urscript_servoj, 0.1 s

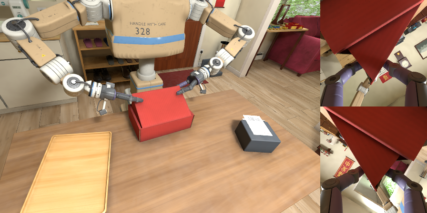R joints 60 65 -82 102 -20 34 -69, 398 -181 944, 17 93 -33, -87 -1 -49, 32, tips 0 -24 145, 0 25 146. L joints 71 41 -101 108 -4 4 -57, 396 -1 944, 20 -92 -33, 87 1 49, 33, tips 0 25 145, 0 -25 146. Torso joints 494. Base. Camera 908 -340 1353, -68 36 -64, 39 92 9
servoj([1.0389, 1.1401, -1.4296, 1.7757, -0.3481, 0.5974, -1.2033]) # right
rq_move(190) # right
set_thumb([0.000, -0.024, 0.145]) # right
set_index([0.000, 0.025, 0.146]) # right
servoj([1.2431, 0.7090, -1.7698, 1.8828, -0.0615, 0.0706, -0.9863]) # left
rq_move(189) # left
set_thumb([0.000, 0.025, 0.145]) # left
set_index([0.000, -0.025, 0.146]) # left
set_torso([0.494])
set_base([0.000, 0.000, 0.0000])

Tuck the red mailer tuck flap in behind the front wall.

servoj([0.9952, 1.1491, -1.4385, 1.7927, -0.2881, 0.5661, -1.2740]) # right
rq_move(184) # right
set_thumb([0.000, -0.026, 0.145]) # right
set_index([0.000, 0.026, 0.146]) # right
servoj([1.2069, 0.7127, -1.7844, 1.8885, -0.0130, 0.0472, -1.0881]) # left
rq_move(187) # left
set_thumb([0.000, 0.026, 0.145]) # left
set_index([0.000, -0.025, 0.145]) # left
set_base([0.000, 0.000, -0.0001])
